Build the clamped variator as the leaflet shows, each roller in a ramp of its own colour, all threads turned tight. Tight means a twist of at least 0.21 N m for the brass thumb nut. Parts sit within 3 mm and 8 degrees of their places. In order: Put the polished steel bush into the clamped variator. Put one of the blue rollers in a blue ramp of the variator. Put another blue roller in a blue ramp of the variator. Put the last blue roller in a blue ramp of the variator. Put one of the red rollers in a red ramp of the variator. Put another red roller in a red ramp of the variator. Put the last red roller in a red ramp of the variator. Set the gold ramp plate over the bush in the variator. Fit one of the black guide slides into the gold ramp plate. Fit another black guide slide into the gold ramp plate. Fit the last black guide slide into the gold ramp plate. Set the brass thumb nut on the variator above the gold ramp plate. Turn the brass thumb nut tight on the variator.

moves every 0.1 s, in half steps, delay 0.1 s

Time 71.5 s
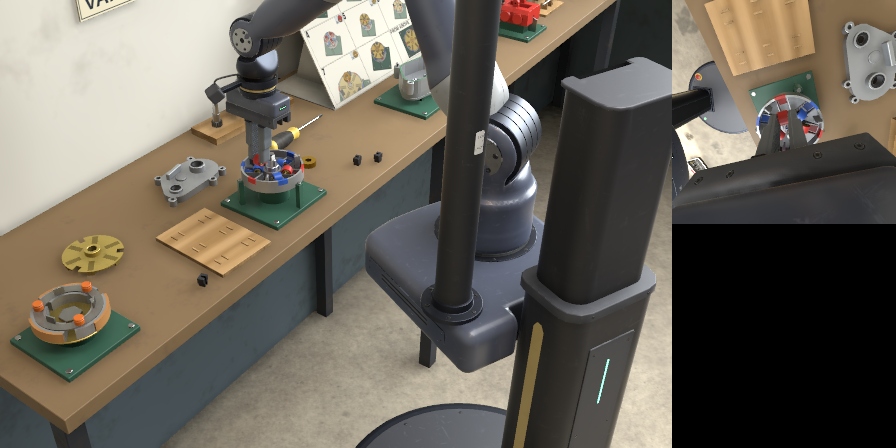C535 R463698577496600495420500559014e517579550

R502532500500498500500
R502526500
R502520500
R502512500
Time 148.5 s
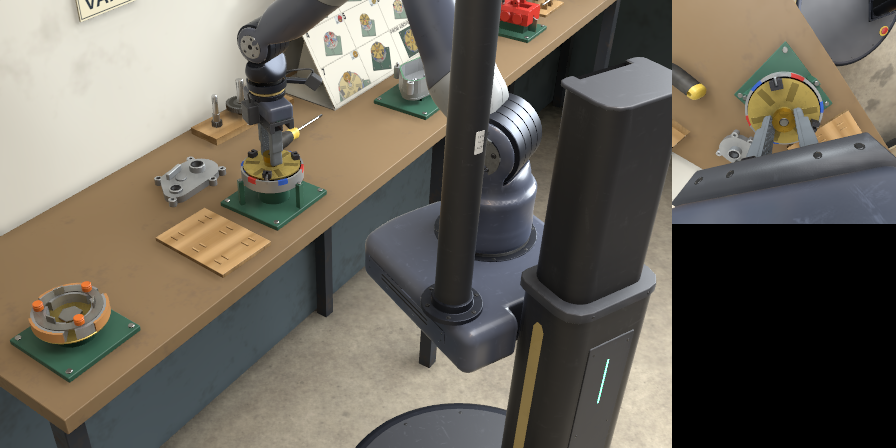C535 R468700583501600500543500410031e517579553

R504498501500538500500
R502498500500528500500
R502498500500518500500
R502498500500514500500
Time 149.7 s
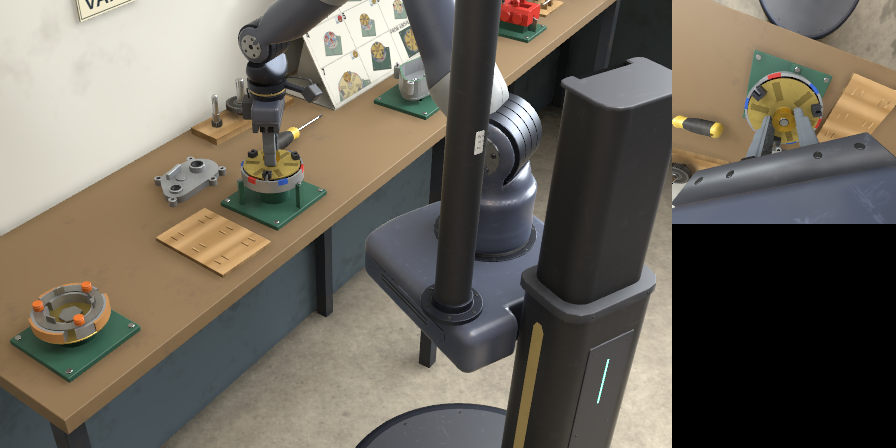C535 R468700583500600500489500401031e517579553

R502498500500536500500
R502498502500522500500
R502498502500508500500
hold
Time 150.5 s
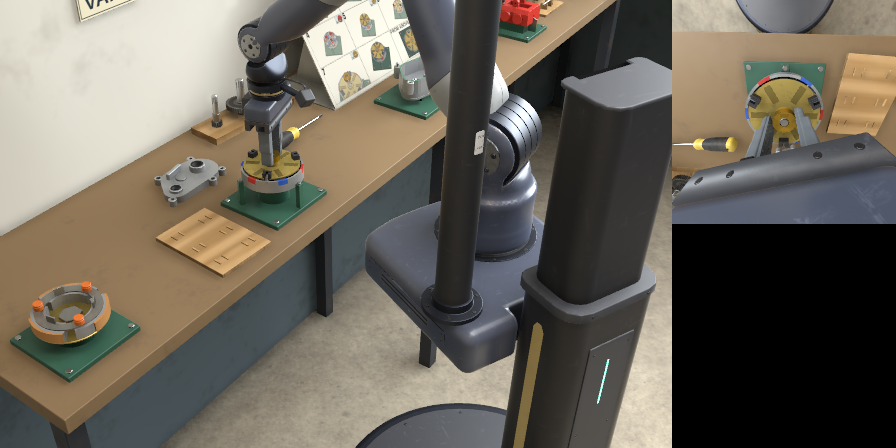C535 R468700584501600500469500405039e517579553

R502500500
R502500500500476502500
R502500500500434500500
R502498500500406500500
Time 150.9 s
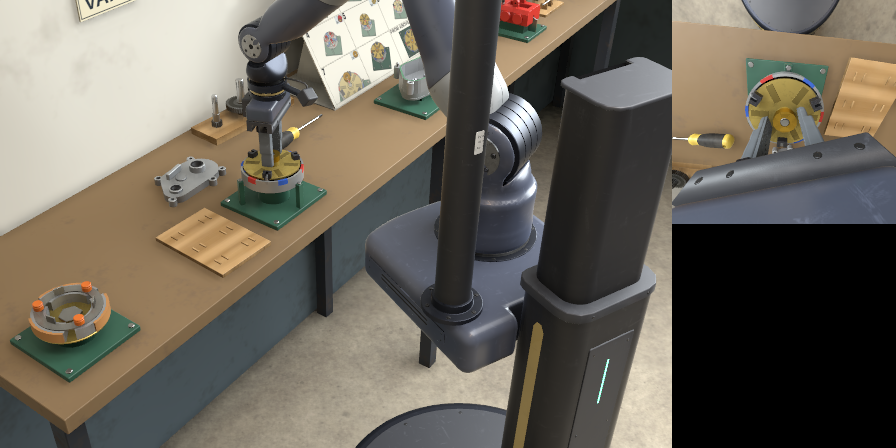C535 R468700584500600500482500402039e517579553

R502498500500398500500
R502498500500394500500
R502500500500396500500
R502500500500394500500
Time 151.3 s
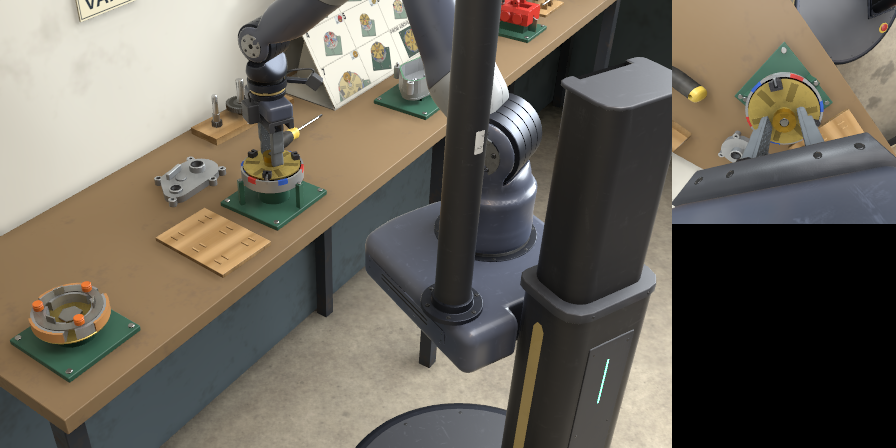C535 R468700584500600500564500423039e517579553

R502498500500396500500
R502498500500394500500
R502498500500394500500
R502500500500396500500
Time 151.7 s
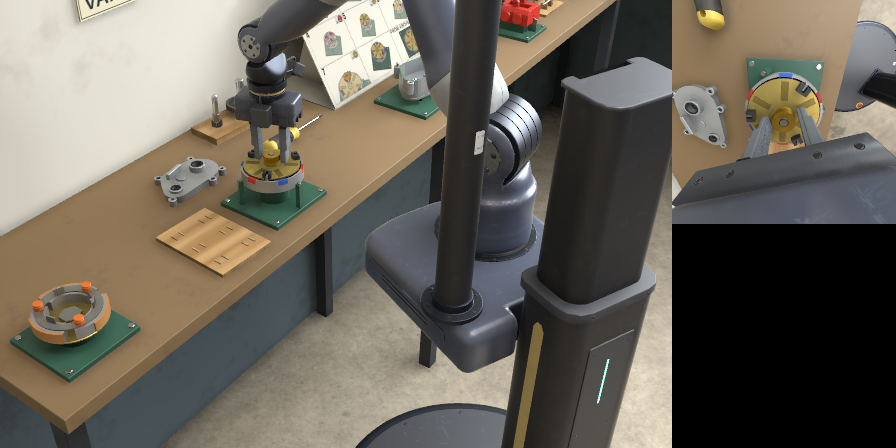C535 R468700584500600500600500491039e517579553

R502500500500396500500
R502498500500396500500
R502498500500396500500
R502498500500396500500
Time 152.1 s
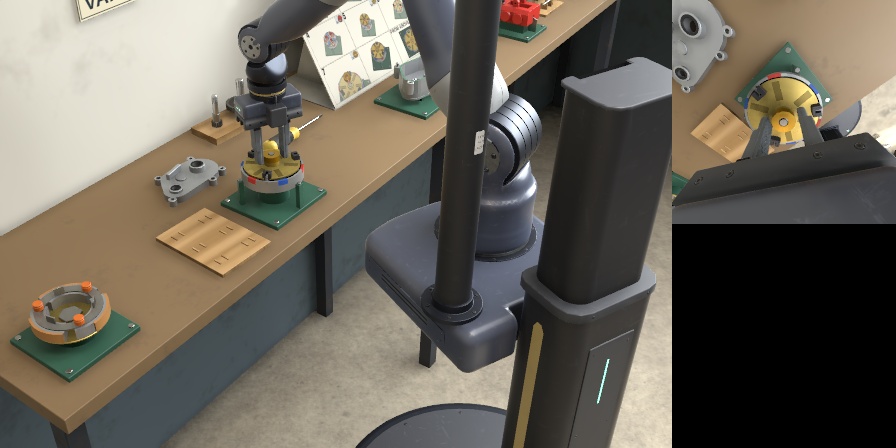C535 R468700583500600500578500563039e517579553

R502500500500394500500
R502498500500416500500
R502498500500462500500
R502498500500490500500
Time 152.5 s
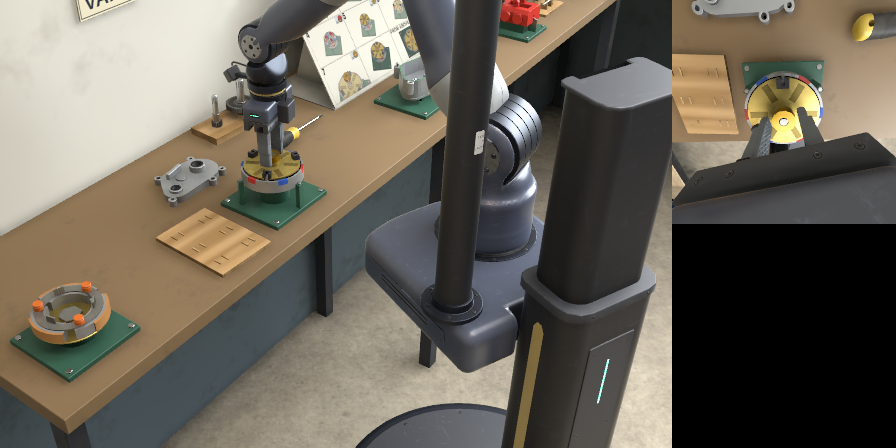C535 R468700583500600500532500595039e517579553

hold
hold
R502500502500500500461
hold
hold
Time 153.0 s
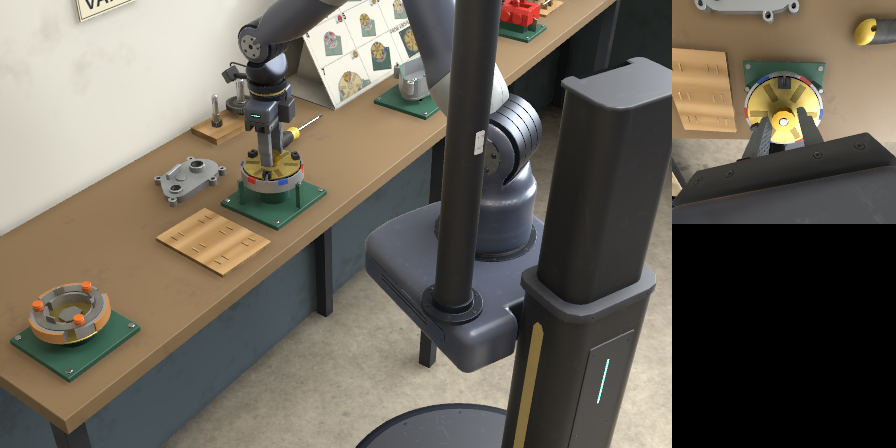C535 R468700583500600500530500595032e517579553

hold
hold
hold
R502498500500516500500
R502498502500532500500
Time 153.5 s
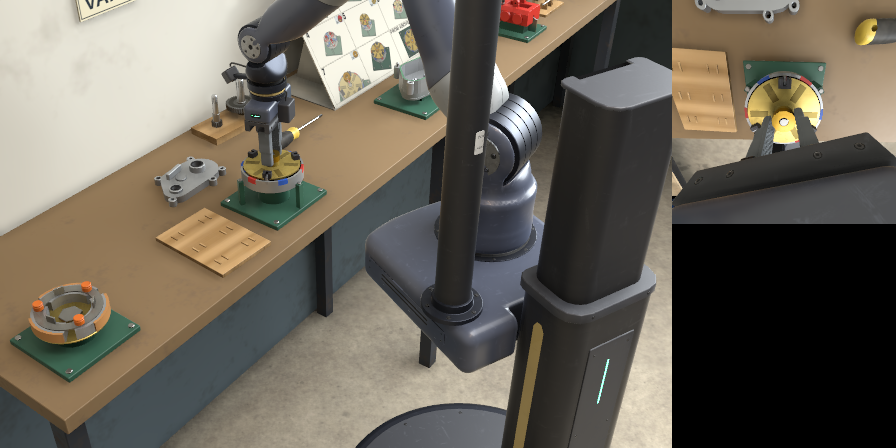C535 R468700583500600500535500594031e517579553

R502498502500536500500
R502498502500536500500
R502498502500528502500
R502498500500498500500
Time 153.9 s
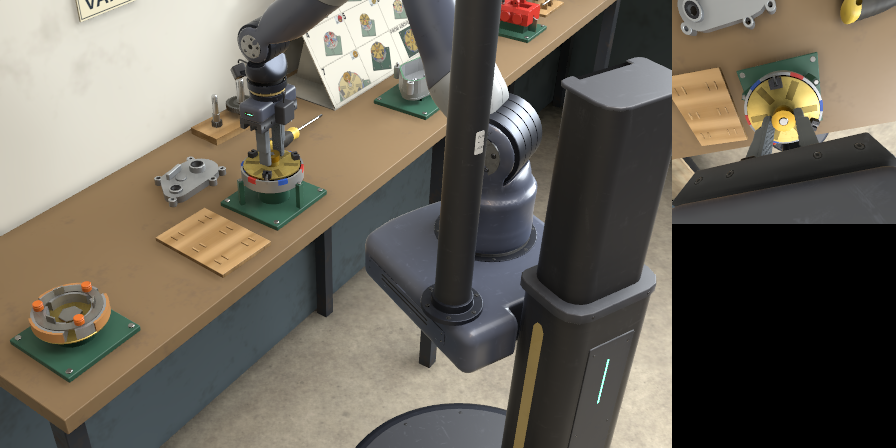C535 R468700583500600500555500583031e517579553

hold
R502500502500494500500
hold
hold
R502500502500500500500
R502500502500502500500
R502500502500504500500
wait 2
R502500502500502500520
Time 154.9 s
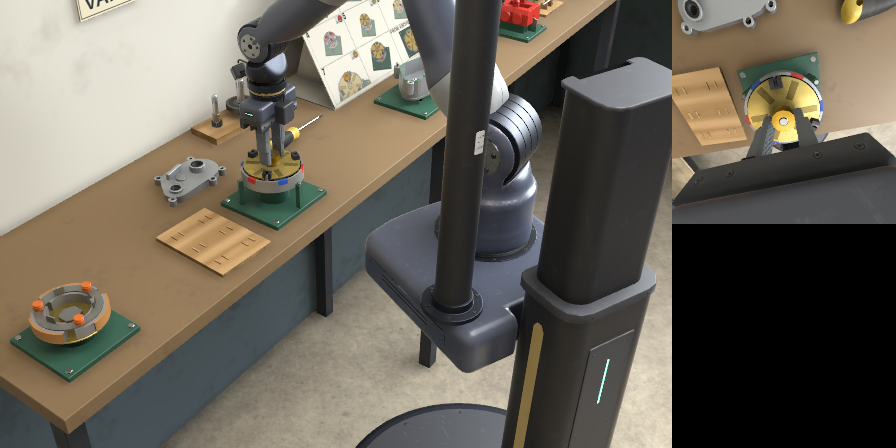C535 R468700583501600499552500586030e517579553

hold
hold
R502498500
hold
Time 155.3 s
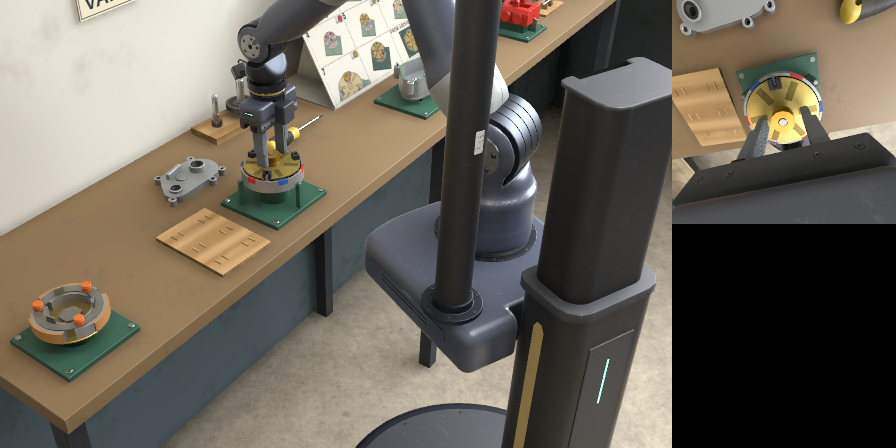C535 R468700584501600499552500585050e517579553

hold
R502496500500500502530
R504482499
R505462497503500503500
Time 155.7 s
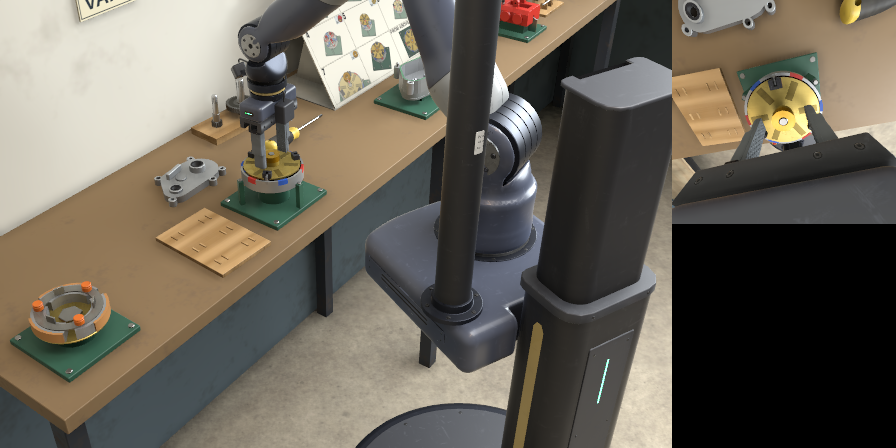C535 R469698583500600499552500585068e518579552

R507446494509500512500
R512438491515500521500
R516436490518500525500
R516440490516500525500
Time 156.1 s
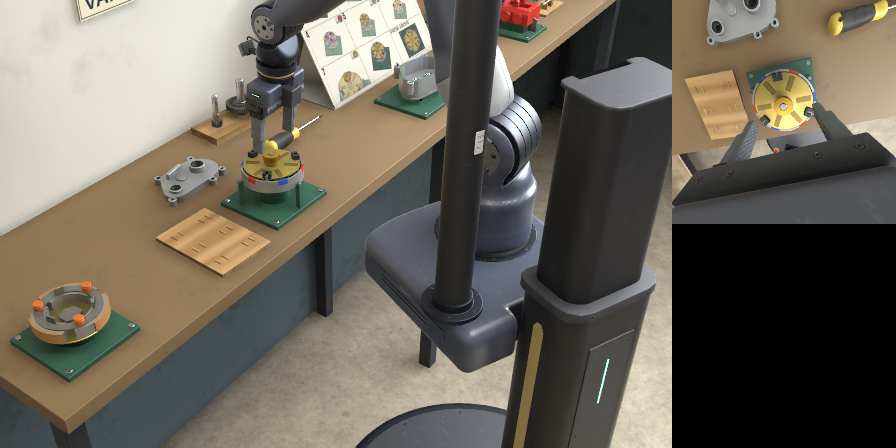C535 R470686582487599509552499585080e532571543

R513452493513500520500
R509464496509500514500
R505480497506500509500
hold
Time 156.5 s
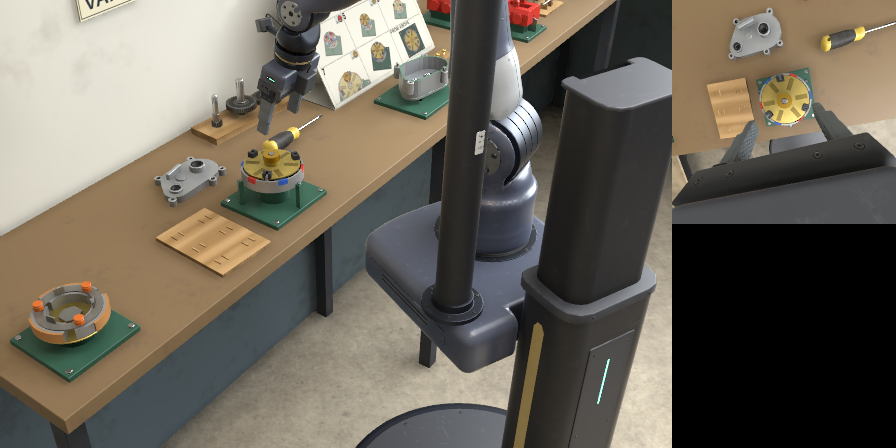C535 R472678581475596516553499585080e542567537

hold
hold
hold
R500500502
hold
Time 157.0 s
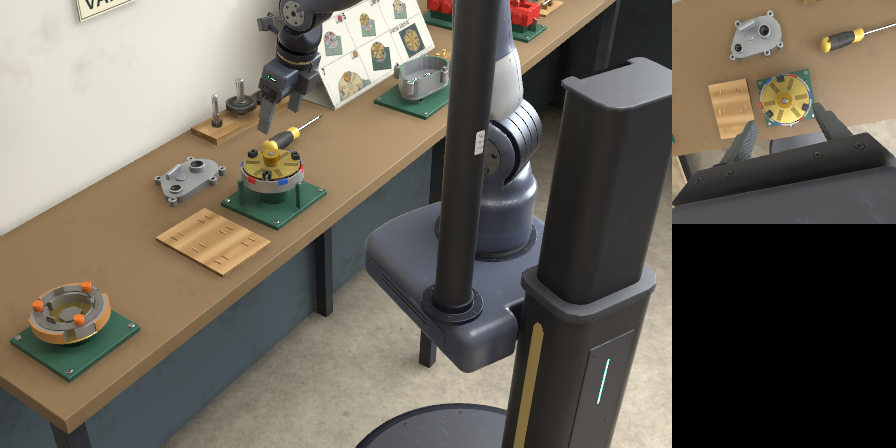C535 R472678581475595516553499585080e542567537

hold
hold
hold
hold
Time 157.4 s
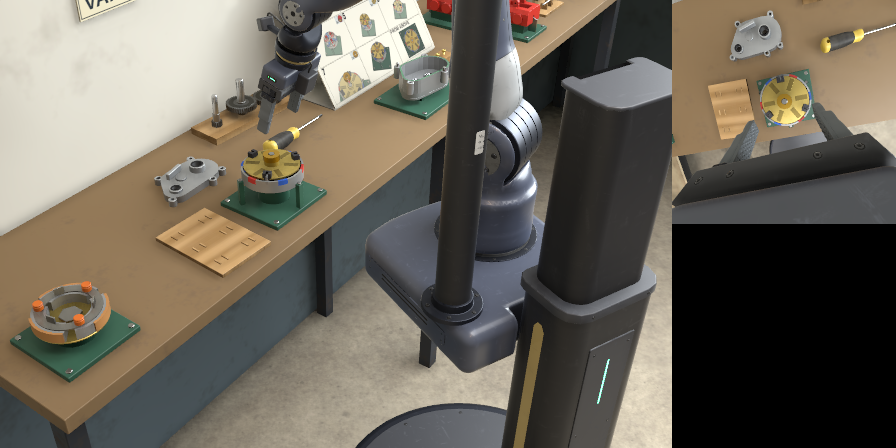C535 R472678581475595516553499585080e542567537

hold
hold
hold
hold
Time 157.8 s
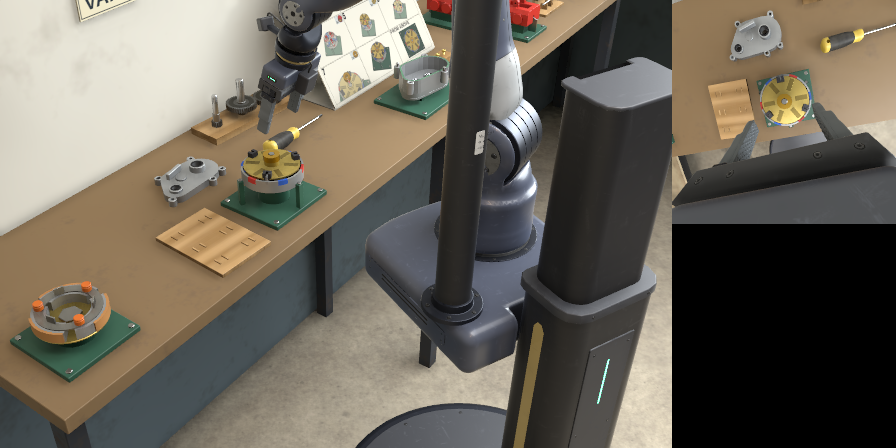C535 R472678581475595516553499585080e542567537

done
